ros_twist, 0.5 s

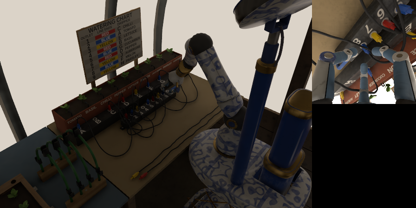R 571 -138 88, 51 12 -85, 82 22 53, 38, tips 0 -25 145, 24 14 145, -24 14 145. Base. Camera -322 887 1037, 55 -57 -62, -73 -68 -1

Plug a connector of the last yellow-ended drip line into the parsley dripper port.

twist: {linear: {x: -0.132, y: -0.085, z: 0.095}, angular: {x: -0.40, y: 0.04, z: 0.33}}
gripper: {position: 0.044}
thumb: {thumb_x: 0.000, thumb_y: -0.021, thumb_z: 0.006}
index: {index_x: 0.020, index_y: 0.013, index_z: 0.008}
middle: {middle_x: -0.018, middle_y: 0.010, middle_z: 0.008}
cmd_vel: {linear: {x: 0.000, y: 0.000}, angular: {z: 0.000}}
